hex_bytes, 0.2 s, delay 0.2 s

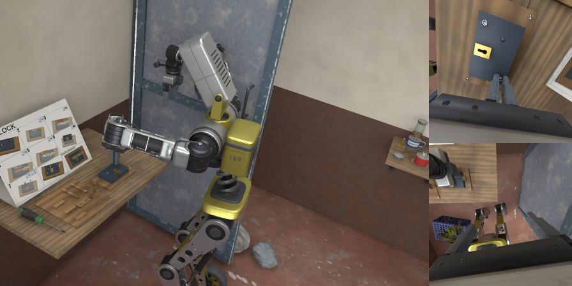R -74 853 1692, 0 100 0, 28 0 96, 110. L -286 1136 1566, 0 100 0, -92 0 40, 7. Base. Camera 2005, 8 53 85, 99 -14 0

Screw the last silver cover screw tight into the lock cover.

8008008008008008000008008008007FE802D8BFFF800800800
